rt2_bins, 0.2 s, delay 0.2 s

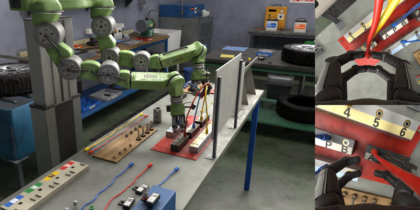R 587 96 59, 11 4 -99, 32 -95 0, 27, tips 19 -21 130, 18 22 131, -18 22 130, -18 -22 131. L 595 357 160, 16 -12 -98, -60 -80 0, 9, tips 18 13 130, 18 -12 131, -18 -5 129, -18 5 130. Base. Camera 1165 -1274 720, -43 84 -34, 89 46 1

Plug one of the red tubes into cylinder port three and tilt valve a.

0 99 134 135 131 124 144 201 128 128 128 128 128 128 128 128 128 128 128 128 128 128 128 128 128 128 255 128 128 128 128 128 128 128 128 128 128 128 128 128 128 128
